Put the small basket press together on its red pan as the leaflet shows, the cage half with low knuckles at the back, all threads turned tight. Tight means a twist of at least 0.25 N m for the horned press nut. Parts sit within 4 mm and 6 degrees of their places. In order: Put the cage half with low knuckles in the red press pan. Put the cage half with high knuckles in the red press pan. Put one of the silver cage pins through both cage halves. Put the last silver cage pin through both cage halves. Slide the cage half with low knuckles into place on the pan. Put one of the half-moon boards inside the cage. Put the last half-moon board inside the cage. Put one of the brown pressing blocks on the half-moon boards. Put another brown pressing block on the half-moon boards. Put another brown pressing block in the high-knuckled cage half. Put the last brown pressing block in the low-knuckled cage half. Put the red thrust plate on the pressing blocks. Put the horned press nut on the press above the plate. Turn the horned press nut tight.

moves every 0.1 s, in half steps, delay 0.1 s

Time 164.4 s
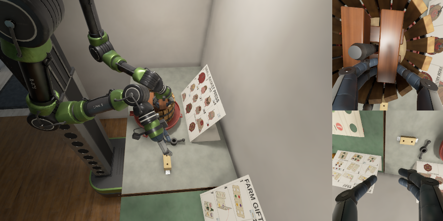C551 R499651325541591489480521596046t500468646i512532647m488531646e390625345 L494693415496599514600503507039t500528645i512471647m488471647e411631459

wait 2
L498494499
L498484499
L498462499
L497436501
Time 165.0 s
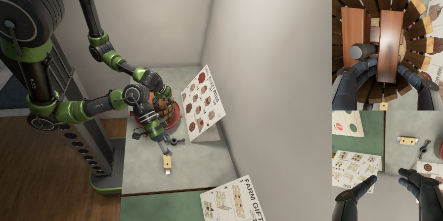C551 R499651325540591489480521596046t500468646i512532647m488531646e390625345 L494692415496599515600503507042t500529644i512470647m488470646e411631459

L499408504
L500388506499496497500t500501500
L500376515498492495500t500502501
L500374528497484490500
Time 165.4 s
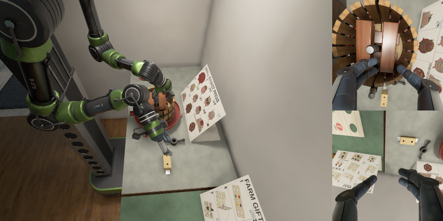C551 R499651325541591489480521596046t500468646i512532647m488531646e390625345 L494676415497599514600501508042t500529644i512470647m488470646e411631459

L502390548494472483500t500502501
L505418573489460474500
L506456593485450468500t500501500
L506494604482444465500
